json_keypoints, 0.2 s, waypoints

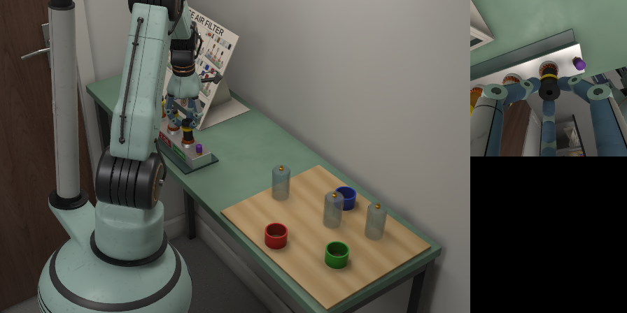R 301 331 970, 0 -1 -100, -76 -66 1, 27, tips 0 -21 146, 19 11 147, -19 11 147. Base. Camera -465 -1045 1991, 45 67 -59, 83 -56 -1
{"arm": {"points": [301.2, 332.0, 1090.4, 318.3, 346.3, 970.2, 282.9, 315.5, 970.7], "thumb": [0.0, -20.8, 146.4], "index": [18.6, 11.1, 147.3], "middle": [-18.8, 11.1, 146.7]}, "base": [0.0, 0.0, 0.000]}

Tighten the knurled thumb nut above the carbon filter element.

{"arm": {"points": [301.3, 332.1, 1090.4, 311.9, 340.6, 970.3, 289.5, 321.3, 970.5], "thumb": [0.0, -13.2, 143.8], "index": [6.5, 4.0, 141.7], "middle": [-8.2, 4.7, 142.1]}, "base": [-0.1, 0.1, 0.000]}
